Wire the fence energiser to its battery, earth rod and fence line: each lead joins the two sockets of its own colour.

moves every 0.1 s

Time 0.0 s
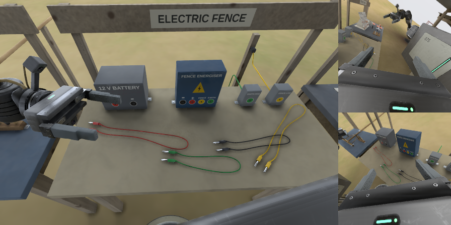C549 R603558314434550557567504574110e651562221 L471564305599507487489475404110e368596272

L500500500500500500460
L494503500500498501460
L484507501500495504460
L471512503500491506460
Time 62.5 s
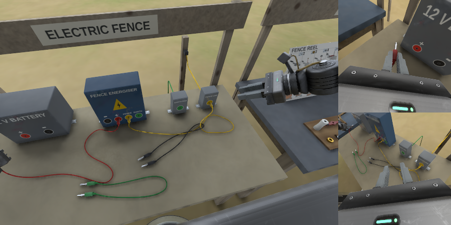C549 R564598357425557533540500591031e654548283 L329649322447555565577500564012e345573226

L515503512500519500500
L515505512500519500500
L513507513500519500500e500498503
L511509512500519500500
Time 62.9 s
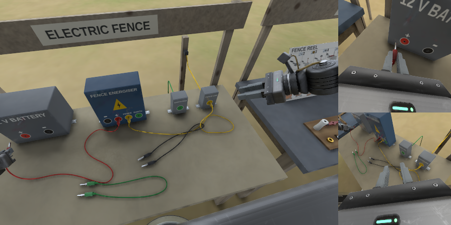C549 R564598357425557533540500591031e654548283 L336651328466555577592500540012e345573226

L507510513500515499500
L505514511500511499500
L502514510500506500500
L500513508
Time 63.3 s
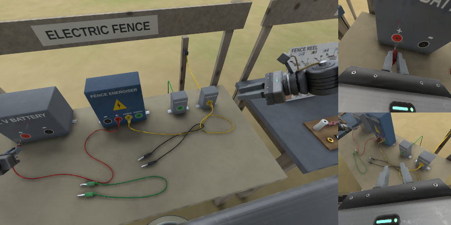C549 R564598357425557533540500591031e654548283 L338656333480555581597500523012e345575229

L499508505
L499502502
hold
hold
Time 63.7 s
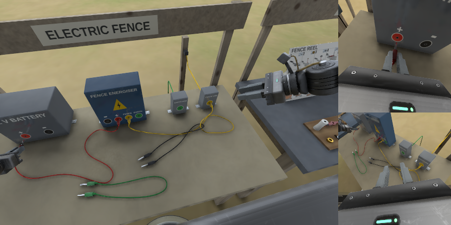C549 R564598357425557533540500591031e654548283 L338658334480555581597500523012e346577231

L499499505
L498499511
L498500512
L498500510
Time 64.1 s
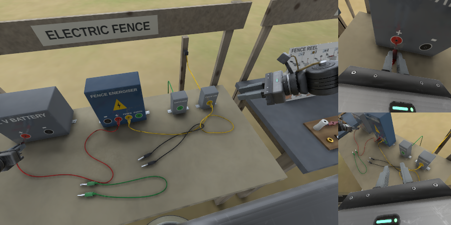C549 R564598357425557533540500591031e654548283 L337658338480555581597500523012e346578234

L498499509
L498499509
hold
hold
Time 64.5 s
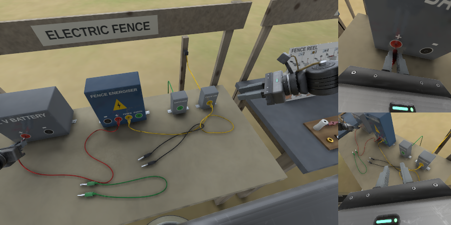C549 R564598357425557533540500591031e654548284 L336658341480555581597500524012e347579236

L500500501
hold
L500500501
L498500506
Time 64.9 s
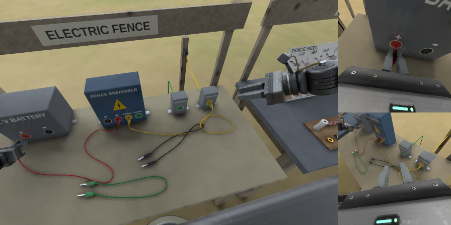C549 R564598357425557533540500591031e654548283 L336658341480555581597500524012e347579236

L497499512
L496500516
L496500518
L496500518501500500500
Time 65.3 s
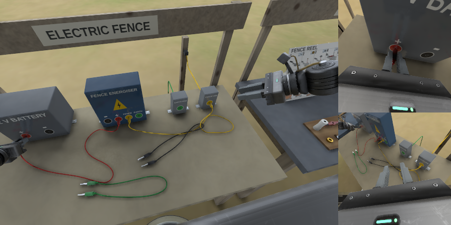C549 R564598357425557533540500591031e654548284 L335658346481555581597500523012e348580241

R500501502 L496500519
L497500516
hold
L497499514
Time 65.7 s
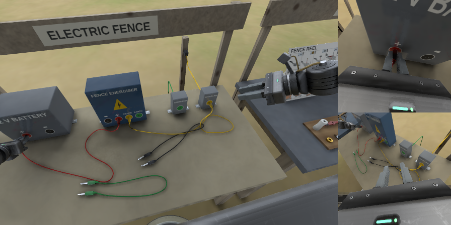C549 R564598357425557533540500591031e653548285 L334658348481556581597500523012e348581244

R499502504
hold
L498499514
L499499507
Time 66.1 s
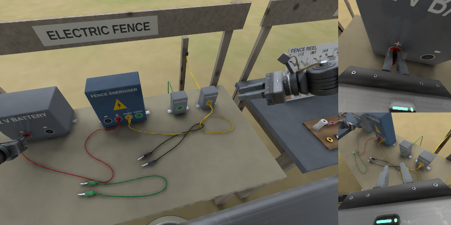C549 R565598357425557533540500591031e654547285 L334658348481556580597500523012e348581243

R498502504 L501499501
L501499500
R499500501 L501499500
hold
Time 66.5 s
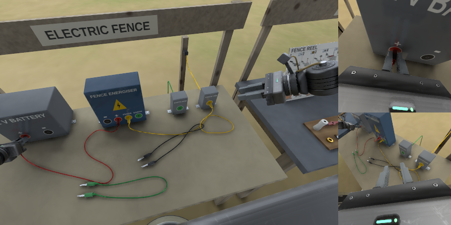C549 R564598357425557533540500592031e654548283 L335658346480555581597500524012e348580240

L501499500
hold
L501499499
L501499498
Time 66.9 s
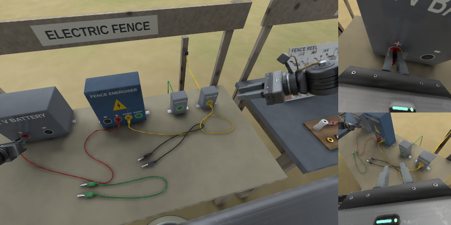C549 R564598357425557533540500591031e654548283 L335658346480555581597500524012e348580240

L502499498
hold
L501499498
hold
L501499499
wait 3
L500499500
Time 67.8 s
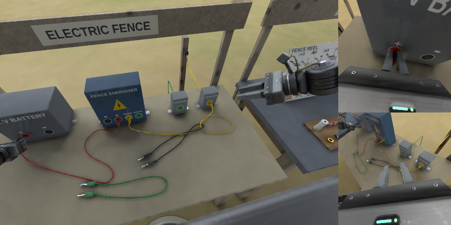C549 R564598357425557533540500591031e654548283 L335658346480555581597500523012e348580240

hold
hold
hold
L500499500500500500518
hold
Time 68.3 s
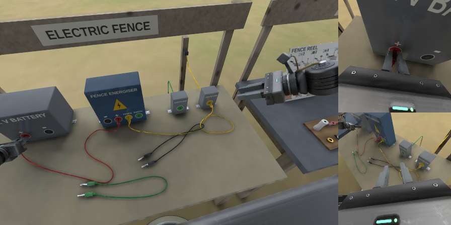C549 R564598357425557533540500591031e654548284 L335658347481555581597500523021e348580240

hold
hold
L500501499
hold
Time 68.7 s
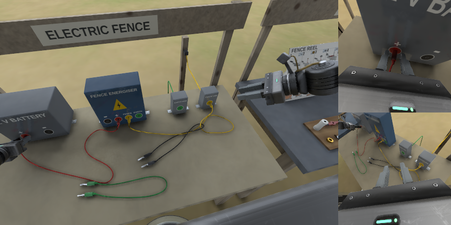C549 R564598357425557533540500591031e654548284 L335658346481555581597500523030e348580240

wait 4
L500500499
hold
hold
L500498498
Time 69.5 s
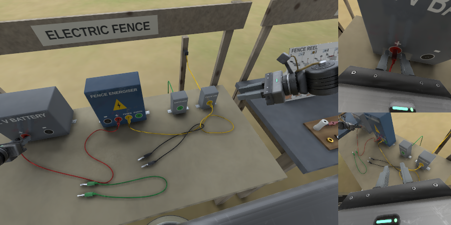C549 R564598357425557533540500591031e654548284 L335658346481555581597500523030e348580240

L502490492
L505479484500501500500
L509467476500506500500
L513459472500512500500
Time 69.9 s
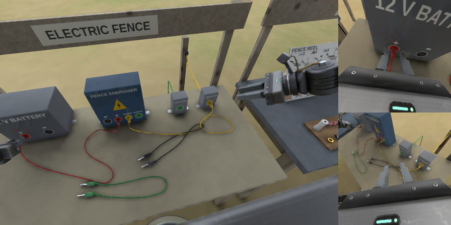C549 R564598357425557533540500592031e654548283 L337650340483555582598500520030e345574232

L516455470500516500500
L518457472500518500500
L519462476499516500500
L518468481499514499500
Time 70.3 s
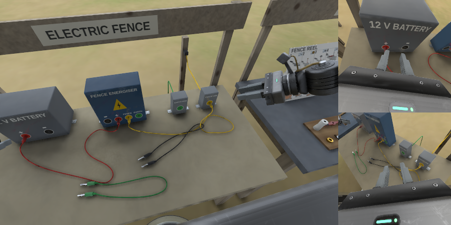C549 R564598357425557533540500592031e654548284 L344632328502555583600501498030e343562216

L514476486500511499500
L510485491500507500500
L505492496
hold
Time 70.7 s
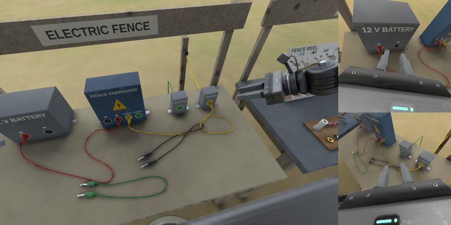C549 R564598357425557533540500591031e654548284 L349625324511556582599500487030e343558210

hold
hold
hold
L500500499500501500500 B499500501
B495500507
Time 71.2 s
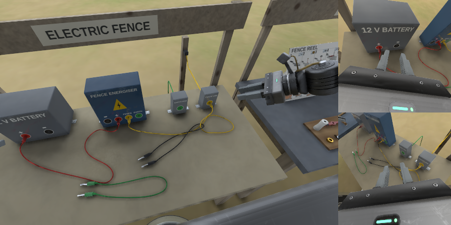C549 R564598357425557533540500591031e654548283 L349625324511556582599500486030e343558210

L500500499500500500500 B488500519
B479499533
L499498496 B471499546
R499497496 L498498495 B464498556
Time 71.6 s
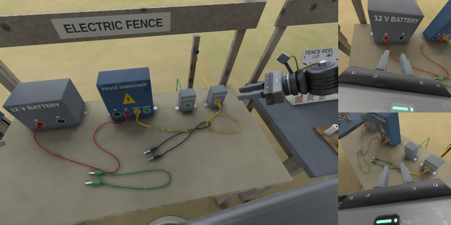C549 R564598357425557533540500592031e654548283 L349625323511556582599500486030e343558209

R499498498 L499499496 B458498565
B454497571
B451497575
B451496575
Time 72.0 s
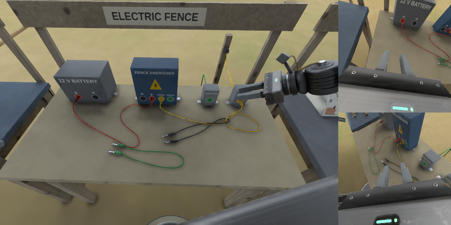C549 R564598357425557533540500592031e654549284 L348625323511556582599500486030e344558210

R500500499 B452497574
R500500499 B455497569
B459497562
B464498555
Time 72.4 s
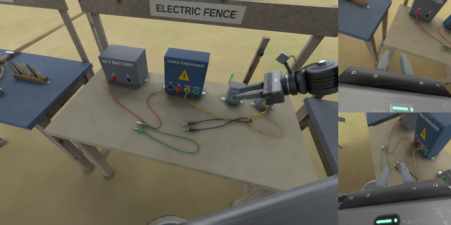C549 R564598357425557533540500591031e654549284 L348625323512555582599500486030e344558210

R502501501 B472498541
L501500503 B480499529
L501500503 B489499517
R501501502 L502501505 B498499508
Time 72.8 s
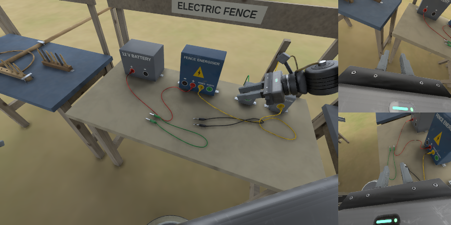C549 R564598357425557533540500591031e654548285 L348625324511555583599500486030e343558211

B508499510
B519500520
R499502503 L498501501 B530500534
R497501504 L496502501 B539501546
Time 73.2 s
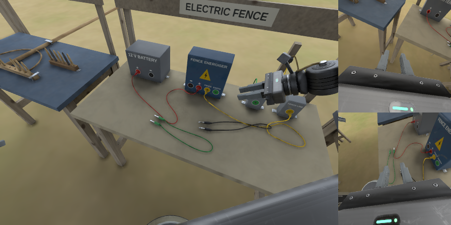C549 R564598357425557533540500591031e653548284 L348625324511555582599500486030e343558211

B548502555
L498502501 B555503563
B561504567
R498500501 L499501500 B566504572
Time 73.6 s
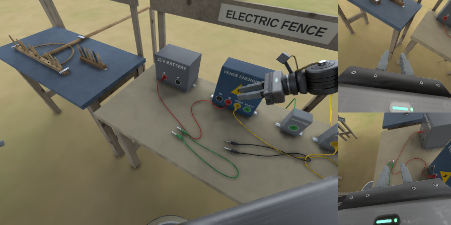C549 R564598357425557533540500591031e653548284 L348625323511556582599500486030e343558210

B568505574
B568505575
B569505574
B566505569
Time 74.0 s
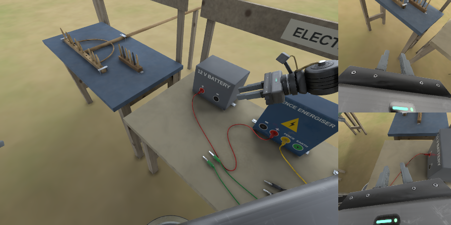C549 R564598357425557533540500592031e654549284 L348625323511556582599500486030e343557209

B562505566
B555504559
B549503549
B541503541
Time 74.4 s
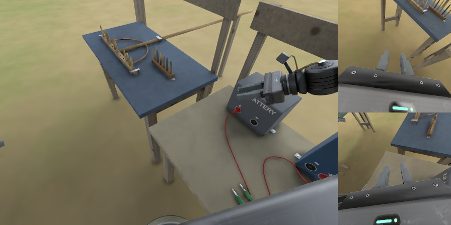C549 R564598357425558533540500592031e654549283 L349625323512556582599500486030e344557209

R502499497 L501498498 B532502533
L501499499 B522502521
L502498499 B512501509
R503499497 L502498499 B503501500
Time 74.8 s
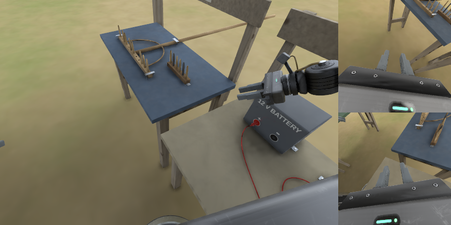C549 R564598357425558533540500592031e654548283 L349626323512556582599500486030e344558209

B499501492
R502499497 B499501484
B500501475
L500501503 B500501466
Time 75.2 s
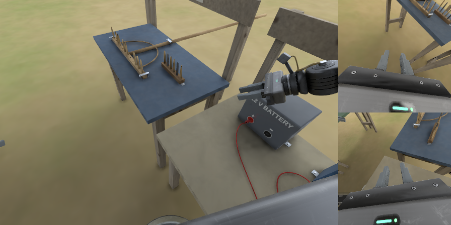C549 R564598357425557533540500592031e654548283 L349625324511555582599500486030e343558213

R500501501 B500501457
B500501449
R502499498 B500501442
L502499500 B500501436
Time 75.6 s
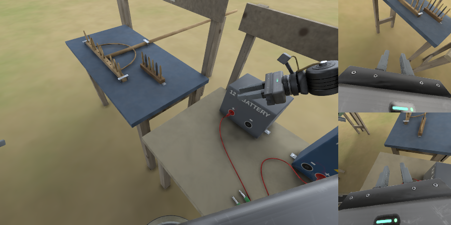C549 R564598357425557533540500592031e654547283 L349625324512556582599500486030e343558210

R501500500 B500501432
B500501425
B500501421
B501501419
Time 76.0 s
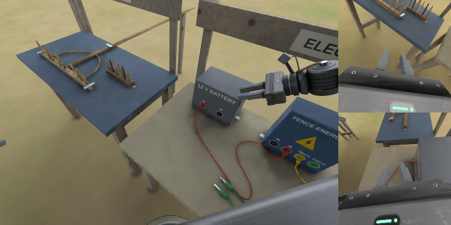C549 R565598357425558533540500591031e654547283 L349625324512556582599500486030e344558210

R502500499 L501499500 B501501418
B501501416
B500501416
B501501418
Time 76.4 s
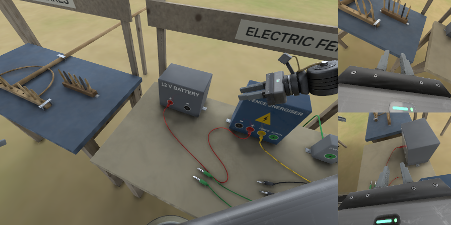C549 R565598357425557533540500591031e654547283 L349625324512556582599500486030e343558211

B501501420
B501501423
B501502426
B501502433
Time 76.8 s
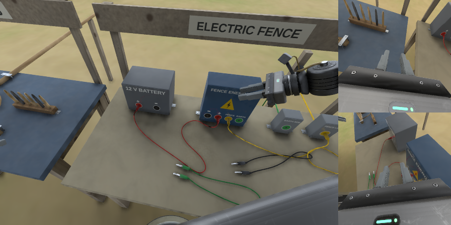C549 R565598357425557533540500591031e654547283 L349625325512556582599500486030e343558211

L499500499 B501502438
B501502443
R499500500 B501502451
L500500499 B501502459
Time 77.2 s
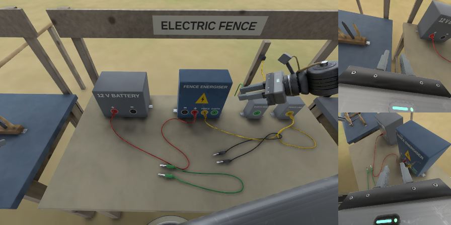C549 R565598357425557533540500591031e655547281 L349625324511556582599500486030e343558213

B501502467
R499499500 L499500499 B501502476
R498499500 B501502484
L498500498
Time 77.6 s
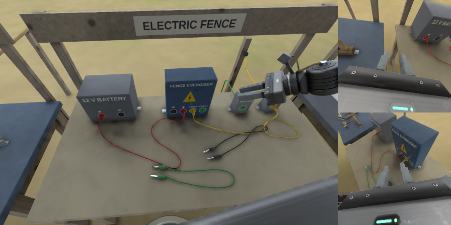C549 R564598357425557533540500591031e654547283 L349625324511556582599500486030e343558211

hold
hold
hold
R500500500
